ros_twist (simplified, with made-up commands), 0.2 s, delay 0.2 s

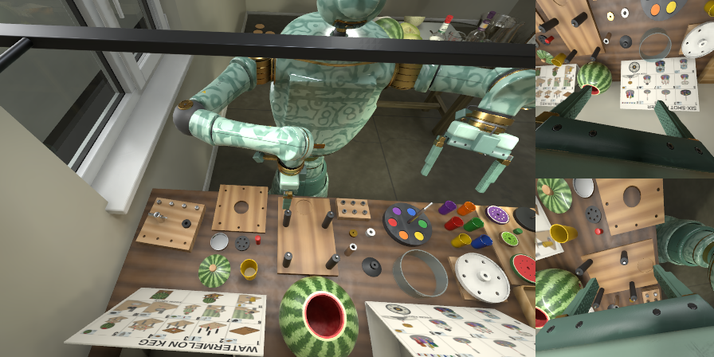R 430 -131 260, 0 0 -100, -100 0 0, 96. L 473 249 421, 47 -17 -87, 34 94 1, 110. Base. Camera 810 -176 877, -56 -2 -83, -5 100 1

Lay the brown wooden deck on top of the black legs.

right_twist: {linear: {x: -0.054, y: -0.165, z: -0.137}, angular: {x: 0.00, y: 0.00, z: 1.14}}
right_gripper: {position: 0.096}
left_twist: {linear: {x: -0.001, y: 0.000, z: -0.002}, angular: {x: 0.00, y: 0.00, z: 0.00}}
left_gripper: {position: 0.110}
cmd_vel: {linear: {x: 0.000, y: 0.000}, angular: {z: 0.00}}
